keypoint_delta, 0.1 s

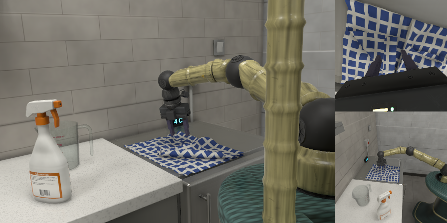R 33 335 1162, 17 97 17, 89 -7 -45, 55. Camera 401, -1 21 98, 100 5 0

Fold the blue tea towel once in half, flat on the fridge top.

R514506513510496509491502495
